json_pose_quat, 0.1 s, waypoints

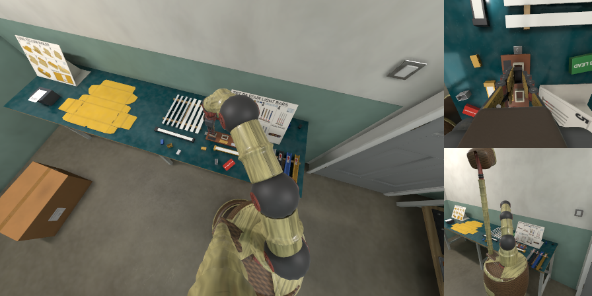R 445 561 813, 0 0 -100, 97 25 0, 19. Base. Head 31 66. Camera 27 231 1722, 34 21 -92, 52 -85 0
{"arm": {"position": [0.445, 0.561, 0.813], "rotation": [0.001, -0.613, -0.790, 0.000], "gripper": 0.019}, "base": [0.000, 0.000, 0.000], "head": [0.548, 1.154]}

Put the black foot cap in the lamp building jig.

{"arm": {"position": [0.446, 0.561, 0.804], "rotation": [0.000, -0.615, -0.788, 0.001], "gripper": 0.010}}
